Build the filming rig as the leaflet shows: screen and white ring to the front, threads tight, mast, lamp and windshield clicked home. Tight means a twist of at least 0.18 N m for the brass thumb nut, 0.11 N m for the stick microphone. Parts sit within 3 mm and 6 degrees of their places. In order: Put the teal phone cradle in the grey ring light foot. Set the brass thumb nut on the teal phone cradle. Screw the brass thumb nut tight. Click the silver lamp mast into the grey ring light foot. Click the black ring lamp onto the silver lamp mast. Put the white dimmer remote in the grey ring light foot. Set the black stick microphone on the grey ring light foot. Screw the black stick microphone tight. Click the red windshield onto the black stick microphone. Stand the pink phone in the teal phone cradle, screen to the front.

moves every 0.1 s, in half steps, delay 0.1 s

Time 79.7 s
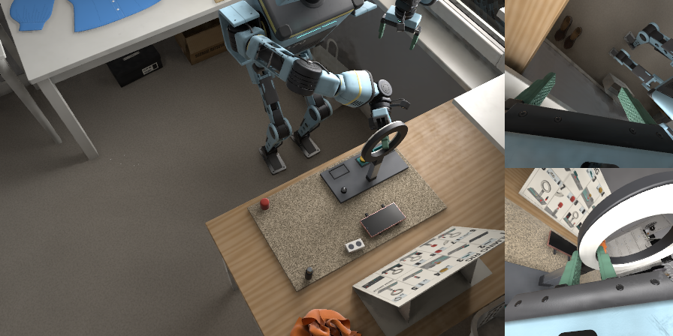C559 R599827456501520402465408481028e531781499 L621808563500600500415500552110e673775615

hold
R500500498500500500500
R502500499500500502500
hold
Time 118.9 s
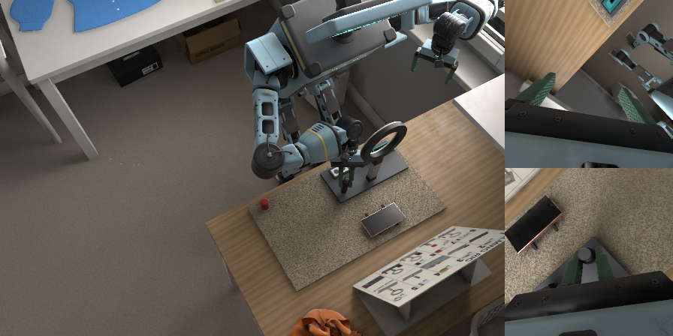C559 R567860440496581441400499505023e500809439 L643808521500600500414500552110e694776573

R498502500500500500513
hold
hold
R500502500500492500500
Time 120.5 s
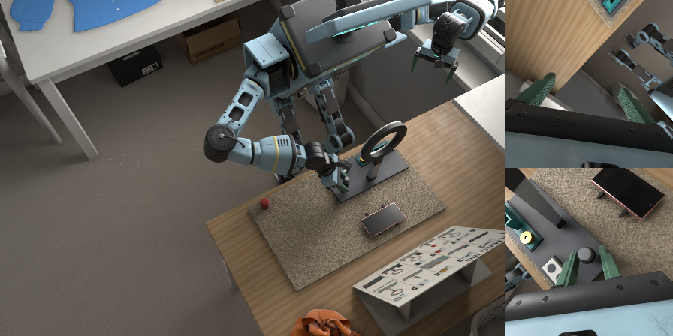C559 R568860442557582499499499400036e463795448 L643808521500600500414500552110e694776573

R500500502500444500500
R501498504500442500500e516520492
R501500504500440500500e521540491
R499502504500436500500e529550489
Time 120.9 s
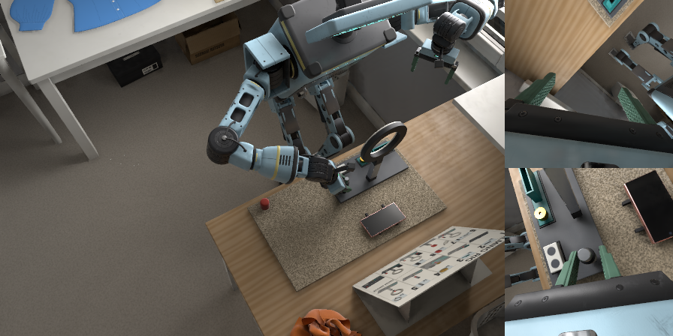C559 R568860442552582523541500409036e467799446 L643808521500600500414500552110e694776573

R497502503500420500500e549556483
R495500503500408500465
R497500503502436500500e558526483
R500498502500476500500
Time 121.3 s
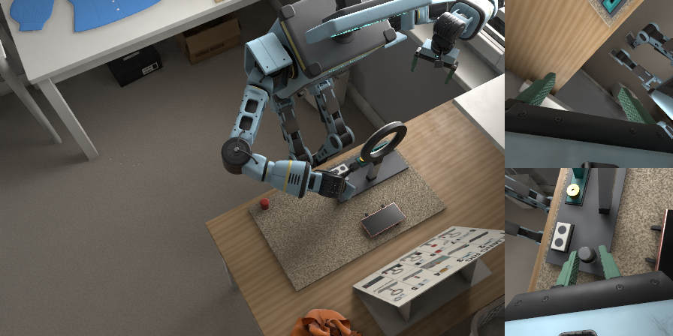C559 R568860443531582549584501445024e478808442 L643809521500600500414500552110e694776573

hold
R500502500500506500500
R502502499500540502500
R503502497500580502500e431476522
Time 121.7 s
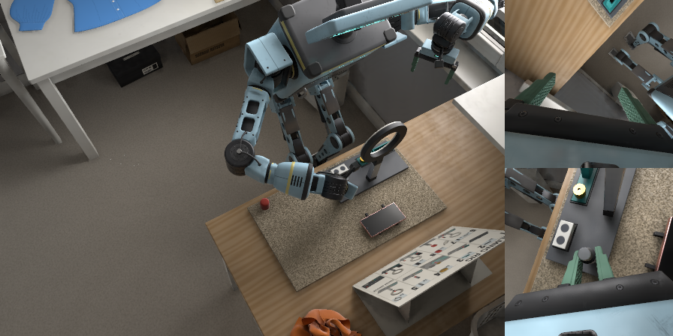C559 R568860443536582544577500436022e475808443 L643808521500600500414500552110e694776573

R503502497500588500500e435454521
R503502497500574500500
R501502496500566502500e466474514
R501502496500564500500
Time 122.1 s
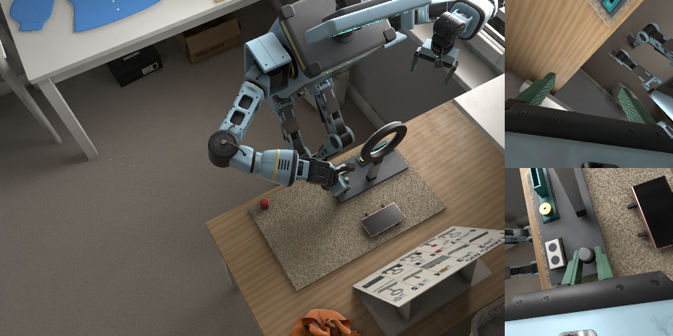C559 R568860442555582516528500404022e464801448 L643809521500600500414500552110e694776573

R501502496500560500500
R501502496500558500500
R499502496500558500500
R499502496500560500500
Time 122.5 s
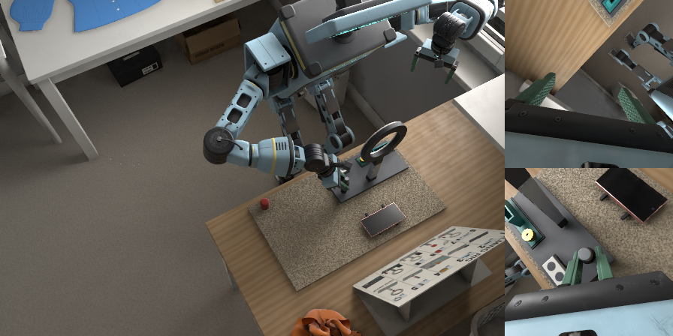C559 R568860442557582489482499402023e462801449 L643808521500600500414500552110e694776573

R499502496500564500500
R499502496500568500500e537516482
R497502495500570500500
R497504495500578500500
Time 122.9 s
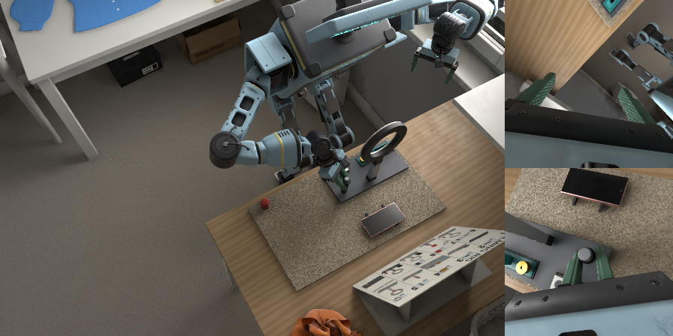C559 R568860441544582463437499422022e469805445 L643808521500600500414500552110e694776573

R495504495500590500500e596530470
R495504495500600500500
R493504494500608500500e626534481
R495504497500586500500
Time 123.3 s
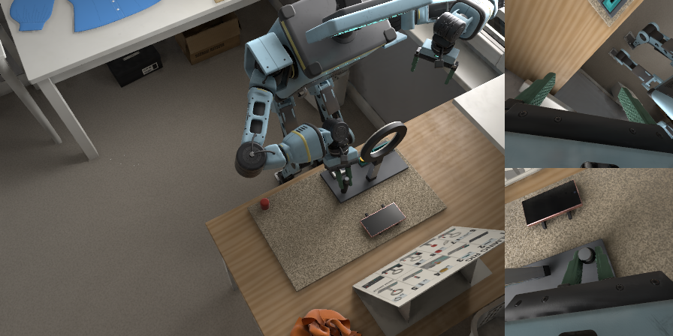C559 R567860440507581442401498486022e493812440 L643808521500600500414500552110e694776573

R496504499500542500500
hold
hold
hold
R500500500
